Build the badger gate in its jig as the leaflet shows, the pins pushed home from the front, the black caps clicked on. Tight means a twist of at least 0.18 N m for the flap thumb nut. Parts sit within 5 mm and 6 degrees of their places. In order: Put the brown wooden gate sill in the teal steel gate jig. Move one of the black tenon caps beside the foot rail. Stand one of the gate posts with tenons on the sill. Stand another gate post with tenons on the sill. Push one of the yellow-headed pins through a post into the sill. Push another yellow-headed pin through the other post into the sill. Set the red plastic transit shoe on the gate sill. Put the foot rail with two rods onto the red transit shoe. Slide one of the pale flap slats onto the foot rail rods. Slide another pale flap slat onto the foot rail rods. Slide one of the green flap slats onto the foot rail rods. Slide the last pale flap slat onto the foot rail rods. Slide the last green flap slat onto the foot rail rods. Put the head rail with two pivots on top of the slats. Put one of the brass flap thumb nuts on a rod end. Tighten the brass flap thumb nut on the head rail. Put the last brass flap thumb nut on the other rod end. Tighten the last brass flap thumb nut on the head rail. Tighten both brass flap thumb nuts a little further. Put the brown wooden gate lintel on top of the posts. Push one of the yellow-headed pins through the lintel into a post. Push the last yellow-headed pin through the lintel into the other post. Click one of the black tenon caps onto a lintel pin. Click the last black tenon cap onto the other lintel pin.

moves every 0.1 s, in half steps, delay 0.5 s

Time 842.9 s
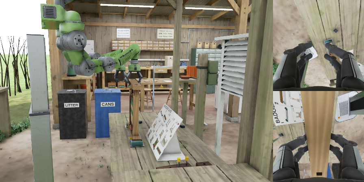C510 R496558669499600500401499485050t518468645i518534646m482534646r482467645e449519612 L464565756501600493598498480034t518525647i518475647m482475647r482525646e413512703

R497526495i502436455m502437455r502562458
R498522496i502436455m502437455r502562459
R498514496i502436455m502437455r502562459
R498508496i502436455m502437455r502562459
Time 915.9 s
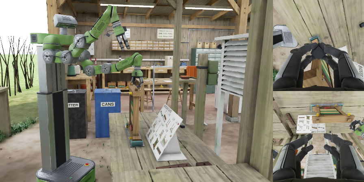C510 R482493633536593507485498599031t518476647i518523647m482524646r482476647e402480654 L502572728501600501595500468003t519509645i518490645m482490645r482512645e433536754

L466488431500524500500i502545462m502545462r502454464
L474498451500524500500i502545462m502545462r502454463
L484502474500520500500i502545462m502545462r502454463
L492500491i502545462m502545463r502454464
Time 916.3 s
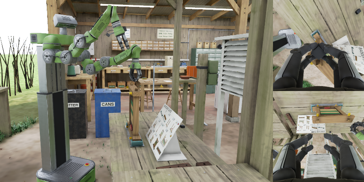C510 R482493633536593507485498599031t518476647i518523647m482524646r482476647e402480654 L498556716501600500587500451003t519509645i518490645m482490645r482512645e432521748

L496500501499504501500i502545462m502545463r502454464
Li502545462m502545462r502454463
Li502545462m502545462r502454463
Li502545462m502545462r502454463
